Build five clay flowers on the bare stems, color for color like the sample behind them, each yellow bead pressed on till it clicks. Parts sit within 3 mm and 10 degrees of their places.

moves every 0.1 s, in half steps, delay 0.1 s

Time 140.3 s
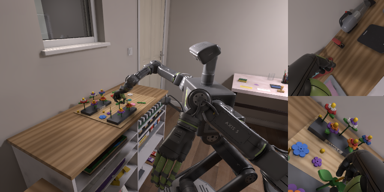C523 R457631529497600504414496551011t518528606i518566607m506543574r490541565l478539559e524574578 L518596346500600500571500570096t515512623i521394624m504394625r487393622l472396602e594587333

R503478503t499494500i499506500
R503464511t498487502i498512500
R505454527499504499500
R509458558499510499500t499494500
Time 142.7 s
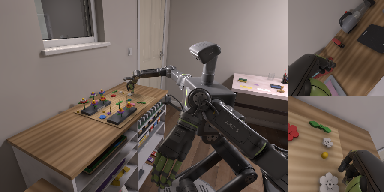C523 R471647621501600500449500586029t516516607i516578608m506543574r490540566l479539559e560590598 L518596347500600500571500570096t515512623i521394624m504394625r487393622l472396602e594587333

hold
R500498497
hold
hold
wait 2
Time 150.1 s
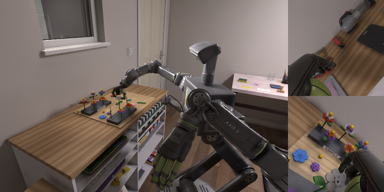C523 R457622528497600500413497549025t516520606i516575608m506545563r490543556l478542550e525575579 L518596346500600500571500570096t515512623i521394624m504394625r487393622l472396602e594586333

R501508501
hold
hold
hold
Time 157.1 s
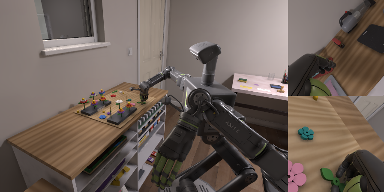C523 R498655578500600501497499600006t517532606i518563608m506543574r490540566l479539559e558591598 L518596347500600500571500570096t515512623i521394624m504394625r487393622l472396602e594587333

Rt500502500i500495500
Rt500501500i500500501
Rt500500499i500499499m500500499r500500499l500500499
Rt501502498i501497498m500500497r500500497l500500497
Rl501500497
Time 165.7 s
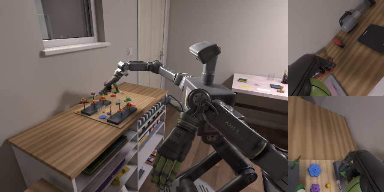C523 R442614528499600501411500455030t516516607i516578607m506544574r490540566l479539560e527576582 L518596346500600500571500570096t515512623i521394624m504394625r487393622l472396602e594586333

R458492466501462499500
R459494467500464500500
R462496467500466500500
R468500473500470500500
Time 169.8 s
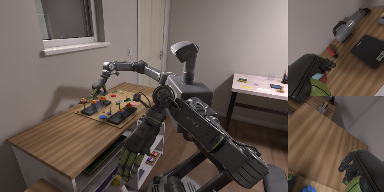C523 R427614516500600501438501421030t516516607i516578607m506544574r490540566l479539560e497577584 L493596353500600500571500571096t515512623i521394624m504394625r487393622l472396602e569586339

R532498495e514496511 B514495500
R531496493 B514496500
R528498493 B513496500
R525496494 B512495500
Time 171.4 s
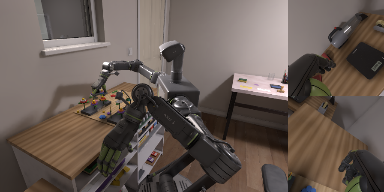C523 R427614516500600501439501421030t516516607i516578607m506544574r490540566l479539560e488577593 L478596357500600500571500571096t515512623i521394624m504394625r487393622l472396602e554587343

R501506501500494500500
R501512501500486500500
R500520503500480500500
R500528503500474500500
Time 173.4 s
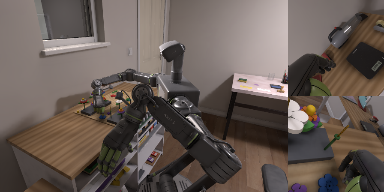C523 R428647516500600501533501406030t516516607i516578607m506544574r490540566l479539560e475593582 L478596357500600500571500571096t515512623i521394624m504394625r487393622l472396602e554587343

R501500501
hold
hold
R501506501
R501514501
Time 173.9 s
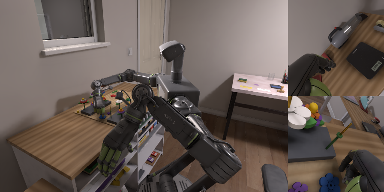C523 R428648516500600500534500406030t516516607i516578607m506544574r490540566l479539560e475594582 L478596357500600500571500571096t515512623i521394624m504394625r487393622l472396602e554587343

R501522501499498501500
R501524501
R501518501
R501514501
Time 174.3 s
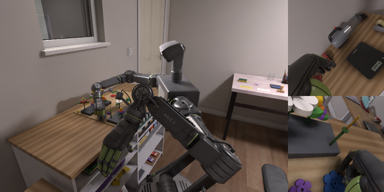C523 R427653516500600500535500406030t516516607i516578607m506544574r490540566l479539560e475596581 L478596357500600500571500571096t515512623i521394624m504394625r487393622l472396602e554587343

R501508501
R501504501
R501502501t501505499i501495500
hold
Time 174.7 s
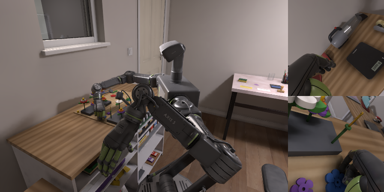C523 R427655516500600500535500406030t516516607i516578607m506544574r490540566l479539560e475597581 L478596357500600500571500571096t515512623i521394624m504394625r487393622l472396602e554587343

Rt501505500i501495501
Rt500501500i500499500
Rt500503499i500497499m500500498r500501498l500500498
Rt500506498i500494498m500500497r500500497l501500497
Rt500506499m500500497r500500497
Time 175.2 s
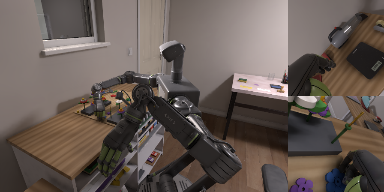C523 R427655516500600500535500406025t516519606i516575607m506544573r490540565l478539559e475597581 L478596357500600500571500571096t515512623i521394624m504394625r487393622l472396602e554587343

Rt500506499m500500497r500500497l501501497
Ri501494499m500500497r500500497
Rm500500497r500500497l500500498
Rm500500497r500500497l500500498
hold
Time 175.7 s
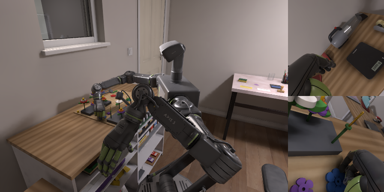C523 R427655516500600500535500406025t516520606i516575607m506544568r490540561l479540555e475597581 L478596357500600500571500571096t515512623i521394624m504394625r487393622l472396602e554587343

R503490503m500500497r500501497l500501498
R503476503
R503454503m500500497l500501498
R507436504500502500500
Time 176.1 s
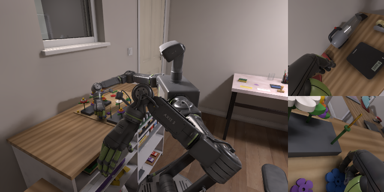C523 R428653516500600500535500406025t516520606i517575607m506544565r490541557l479541552e475596582 L478596357500600500571500571096t515512623i521394624m504394625r487393622l472396602e554587343

R516416509500504500500m500501498r499501499l500501499
R526404519500506500500e523456525
R539402531500508500500
R554412542500512500500r500502499
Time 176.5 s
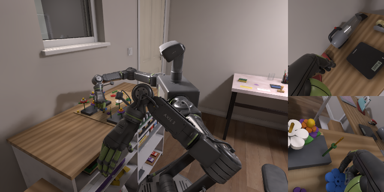C523 R430637518500600500532500405025t516520606i517575607m506545563r490542556l478542551e478589585 L478596357500600500571500571096t515512623i521394624m504394625r487393622l472396602e554587343

R565428553500514497500
R574444561500516497500
R581462565499518499500
R584476568499520499500e605500557
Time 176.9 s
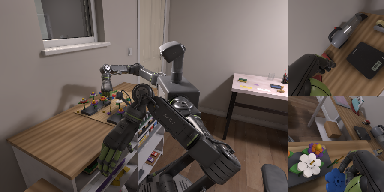C523 R443621529500600500523500403025t516520606i517575607m506545562r490543556l478542551e492585597 L478596357500600500571500571096t515512623i521394624m504394625r487393622l472396602e554588343

R586494569500520497500e612506550
R583506567501518499500e612518542
R570518554501516499500
R552524541500512497500
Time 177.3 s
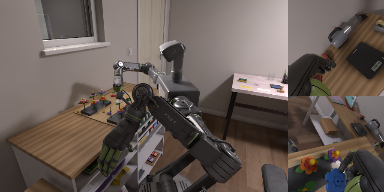C523 R463619545500600500506500400025t516520606i517575607m506545562r490543555l478542551e521589609 L478596357500600500571500571096t515512623i521394624m504394625r487393622l472396602e554587343

R529524525499506499500
R512520511
R501512501
R499504501501502499500
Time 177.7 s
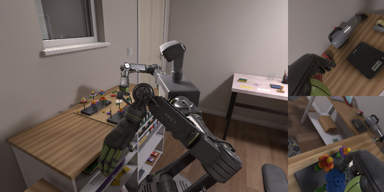C523 R469624549500600499502499400025t516520606i517575607m506545562r490543555l478542551e528590610 L479596357500600500571500571096t515512623i521394624m504394625r487393622l472396602e554587343

hold
R500498500500500500500
hold
R497502500499500501500
R497504500496500502500
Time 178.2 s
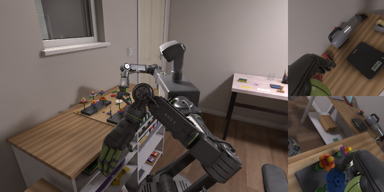C523 R469624549501600500502500400025t516520606i517575607m506545562r490543556l478542551e528590610 L478596357500600500571500571096t515512623i521394624m504394625r487393622l472396602e554587343

R499506501
R500508500
R500510500
R500508500
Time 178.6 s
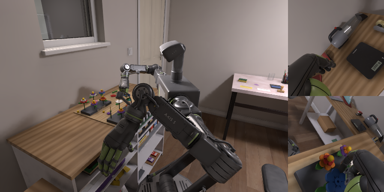C523 R469626549500600498502498400025t516520606i517575607m506545562r490543556l478542551e529590610 L478596357500600500571500571096t515512623i521394624m504394625r487393622l472396602e554587343

R500504500
hold
hold
hold
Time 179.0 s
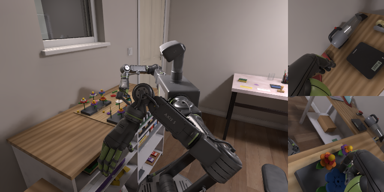C523 R469627549500600498502498400025t516520606i517575607m506545562r490543555l478542551e529590610 L478596357500600500571500571096t515512623i521394624m504394625r487393622l472396602e554587343

hold
R497500500
hold
R499500499
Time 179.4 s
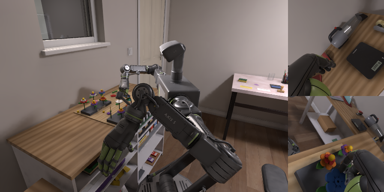C523 R469627549500600498502498400025t516520606i517575607m506545562r490543556l478542551e529590610 L478596357500600500571500571096t515512623i521394624m504394625r487393622l472396602e554587343

hold
hold
hold
R500506500t502508499i501491498
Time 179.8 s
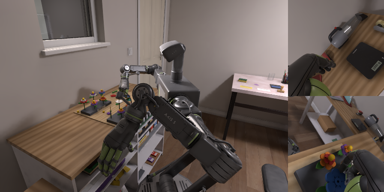C523 R469627549500600498502498400025t516520606i517575607m506545562r490543556l478542551e529590610 L478596357500600500571500571096t515512623i521394624m504394625r487393622l472396602e554587343

R500514500i501491497
R499520501t501509498i501490497
R499520501t501510498
R500516500
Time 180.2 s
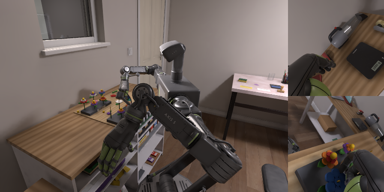C523 R469631549500600498502498400025t517520607i516574607m506545562r490543556l478542551e529591610 L478596357500600500571500571096t515512623i521394624m504394625r487393622l472396602e554587343

R500510500t500507498i501493498
Rt500502500i500498500
Rt499499500i500501500
R500500500t499497501i500503500
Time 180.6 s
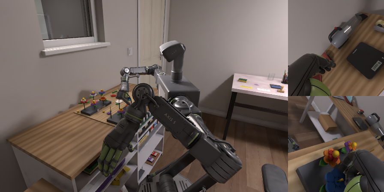C523 R469633549500600498502498400026t517519607i516575607m506545562r490543556l478542551e529591610 L478596357500600500571500571096t515512623i521394624m504394625r487393622l472396602e554587343

hold
hold
Rt501499500
hold
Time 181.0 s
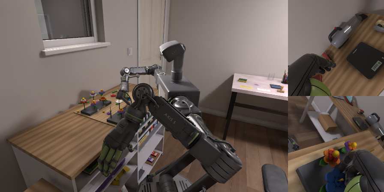C523 R469633549500600498502498400030t516517607i516577607m506545562r490543556l478542551e529591610 L478596357500600500571500571096t515512623i521394624m504394625r487393622l472396602e554587343

hold
hold
R500490500
R500476500t500506499i500495500m500499512r500497511l501497509
R496456499
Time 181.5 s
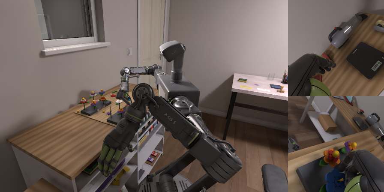C523 R469632549500600498502498400030t517516607i516577607m506545562r490543556l478542551e529591610 L478596357500600500571500571096t515512623i521394624m504394625r487393622l472396602e554587343

R487440493501504501500i500495500
R467442483503510500500i500499499m500500502r500500502l500500501
R447458472501516499500i500499500
R425490460501524499500i500497500r500500499
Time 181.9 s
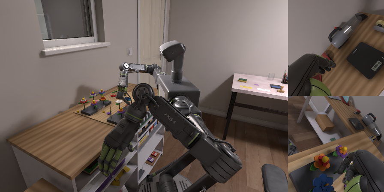C523 R466621547500600499498499400021t517522606i517572607m506544574r490540566l479539560e524589610 L479596357500600500571500571096t515512623i521394624m504394625r487393622l472396602e554587343

R412520453501528501500i500500501r500499500
R412546453501528501500r500500501
R419562457500526500500e441498478
R430574464500524500500
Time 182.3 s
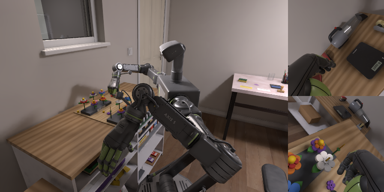C523 R448624538500600500480500402020t517522606i517571608m506543574r490540566l478539559e509588606 L478596357500600500571500571096t515512623i521394624m504394625r487393622l472396602e554587343

R440582471501520501500
R460582479501514501500r500500499
R476570488500510503500
R489550495
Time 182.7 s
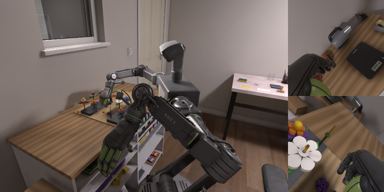C523 R435640531501600501466501406021t517522606i517572608m506543574r490540566l478539559e499590601 L478596357500600500571500571096t515512623i521394624m504394625r487393622l472396602e554587343

R497530500
R501514501
hold
hold
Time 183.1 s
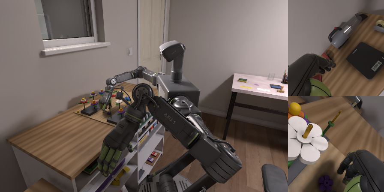C523 R434648531500600501464501407021t517522606i517572608m506543574r490540566l478539559e498592601 L478596357500600500571500571096t515512623i521394624m504394625r487393622l472396602e554587343

hold
R501506501
R501516501
R501522501
R500524500
